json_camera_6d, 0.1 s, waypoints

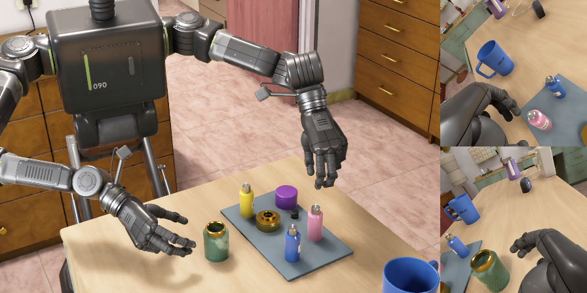R -73 180 1262, 87 33 37, 18 48 -86, 75, tips 15 2 125, 24 92 126, 6 92 125, -10 40 66, -21 39 60. L 200 62 1269, 4 86 51, -32 -47 82, 35, tips 15 -22 124, 24 -72 125, 6 -72 125, -10 -40 67, -21 -39 59. Camera 841, -4 -86 -50
{"right": {"position": [-0.073, 0.180, 1.262], "rotation": [0.460, -0.811, -0.361, 0.177, 0.482, -0.858], "gripper": 0.075, "thumb": [0.015, 0.002, 0.125], "index": [0.024, 0.092, 0.126], "middle": [0.006, 0.092, 0.125], "ring": [-0.010, 0.040, 0.066], "little": [-0.021, 0.039, 0.060]}, "left": {"position": [0.200, 0.062, 1.269], "rotation": [-0.947, 0.193, -0.258, -0.320, -0.472, 0.821], "gripper": 0.035, "thumb": [0.015, -0.022, 0.124], "index": [0.024, -0.072, 0.125], "middle": [0.006, -0.072, 0.125], "ring": [-0.010, -0.040, 0.067], "little": [-0.021, -0.039, 0.059]}}

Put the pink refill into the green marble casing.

{"right": {"position": [-0.072, 0.181, 1.248], "rotation": [0.299, -0.848, -0.437, 0.147, 0.493, -0.857], "gripper": 0.076, "thumb": [0.015, 0.001, 0.125], "index": [0.024, 0.091, 0.126], "middle": [0.006, 0.091, 0.125], "ring": [-0.010, 0.040, 0.066], "little": [-0.021, 0.039, 0.060]}, "left": {"position": [0.196, 0.094, 1.248], "rotation": [-0.946, 0.196, -0.257, -0.320, -0.466, 0.825], "gripper": 0.036, "thumb": [0.015, -0.021, 0.124], "index": [0.024, -0.072, 0.125], "middle": [0.006, -0.072, 0.125], "ring": [-0.010, -0.040, 0.066], "little": [-0.021, -0.040, 0.059]}}
